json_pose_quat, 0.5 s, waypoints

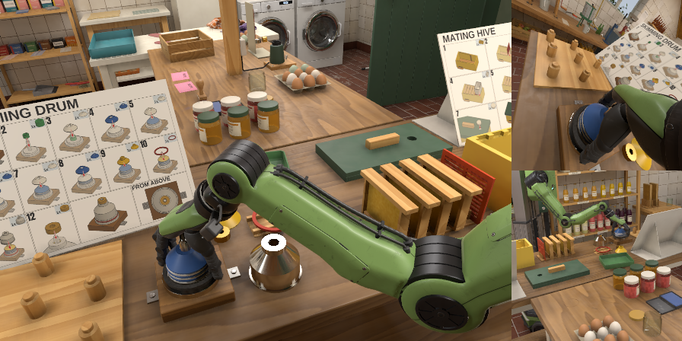R 644 -150 912, 0 0 -100, 100 2 0, 90, tips 15 -4 125, 21 101 126, 4 100 125, -12 97 122. Base. Camera 333 196 1362, 38 -76 -52, -91 -41 -7
{"arm": {"position": [0.644, -0.150, 0.912], "rotation": [0.000, 0.701, 0.713, -0.001], "gripper": 0.090, "thumb": [0.015, -0.004, 0.125], "index": [0.021, 0.101, 0.126], "middle": [0.004, 0.100, 0.125], "ring": [-0.012, 0.097, 0.122]}, "base": [0.000, 0.000, 0.000]}

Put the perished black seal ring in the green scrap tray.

{"arm": {"position": [0.646, -0.163, 1.025], "rotation": [0.005, 0.705, 0.709, -0.008], "gripper": 0.075, "thumb": [0.016, 0.001, 0.126], "index": [0.021, 0.098, 0.127], "middle": [0.004, 0.098, 0.125], "ring": [-0.012, 0.096, 0.122]}}
